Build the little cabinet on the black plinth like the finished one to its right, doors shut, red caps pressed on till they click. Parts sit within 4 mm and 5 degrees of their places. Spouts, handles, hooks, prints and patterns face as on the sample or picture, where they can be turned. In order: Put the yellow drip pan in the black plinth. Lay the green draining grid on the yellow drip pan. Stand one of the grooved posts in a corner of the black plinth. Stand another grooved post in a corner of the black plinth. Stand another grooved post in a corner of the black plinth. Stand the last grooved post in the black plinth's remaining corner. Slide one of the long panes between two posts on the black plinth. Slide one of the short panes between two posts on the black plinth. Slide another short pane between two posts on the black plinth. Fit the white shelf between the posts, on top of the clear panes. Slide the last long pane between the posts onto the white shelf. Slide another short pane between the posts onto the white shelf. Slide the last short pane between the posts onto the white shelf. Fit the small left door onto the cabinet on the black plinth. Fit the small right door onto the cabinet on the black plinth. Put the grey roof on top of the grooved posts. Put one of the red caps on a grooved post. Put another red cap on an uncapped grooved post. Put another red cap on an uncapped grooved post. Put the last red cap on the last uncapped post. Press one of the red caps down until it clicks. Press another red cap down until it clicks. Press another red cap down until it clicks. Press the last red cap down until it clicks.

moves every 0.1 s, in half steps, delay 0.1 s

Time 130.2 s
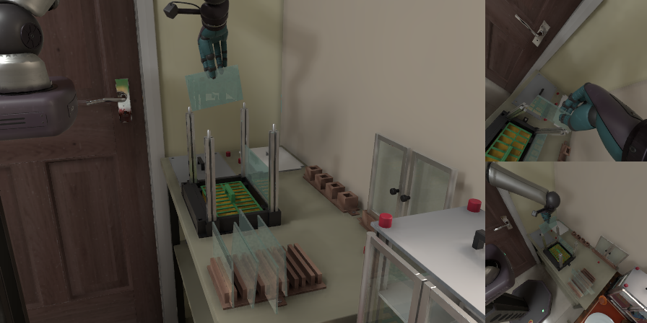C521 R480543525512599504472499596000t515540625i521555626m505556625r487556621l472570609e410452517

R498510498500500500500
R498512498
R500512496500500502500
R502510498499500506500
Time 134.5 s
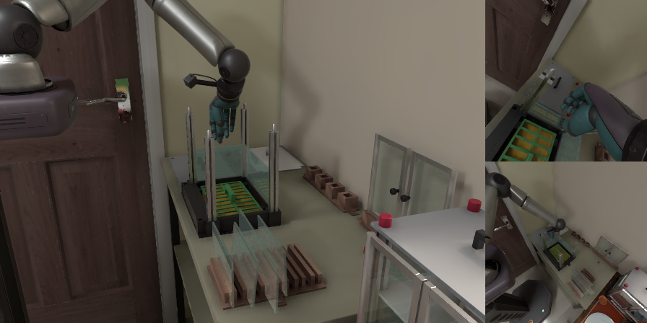C521 R483584525498600499475501597015t515532624i521562626m504562625r487562621l472569609e432478527

R520382420502542500500e478426462
R526406395502548500500l500499500e498442456
R532430376502550500500e518458454
R535456364502552500500e536476452
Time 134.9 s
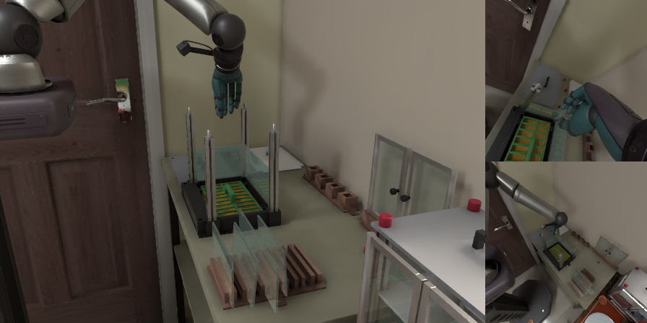C521 R486565514498600500496500600016t515532624i521562626m504562625r487562621l473565609e427466521

R539476358502550500500e550490451
R538490356502550498500e560502450
R540496354502550498500e563508448
R540498354502552498500e565512444
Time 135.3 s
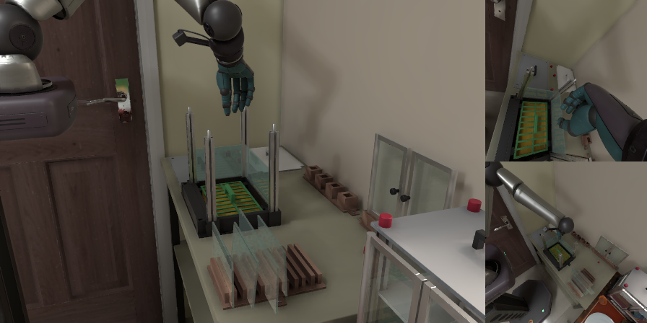C521 R493560493498600502524498597016t515531624i521562626m504562625r487562621l473564609e434463513

R540498352502552498500e565514440
R538498352502552498500e564516438
R538500354500550498500e562518436
R538504354500550498500e560522434
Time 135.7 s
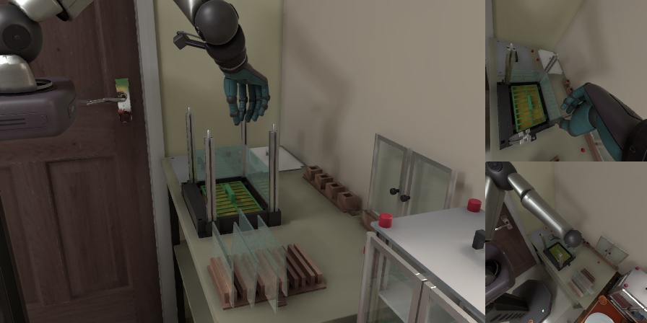C521 R500559470500600504550497586016t515531624i521562626m504562625r487562621l473564609e445465504

R540510356500550498500e560528430
R539524358500552498500e560536430
R537540364500552496500e560544430
R532564374500552496500e558556434
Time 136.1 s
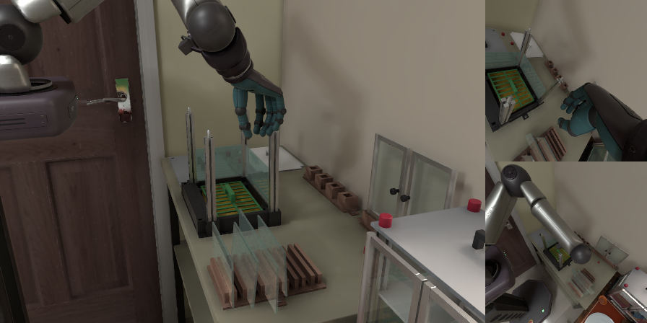C521 R506561448502600503572496569016t515531624i521562626m504562625r487562621l473564609e454469493

R529584387500550496500e556566438
R523606407500550496500e551574449
R519620428500546496500e547580461
R512624453500538498500e540582472
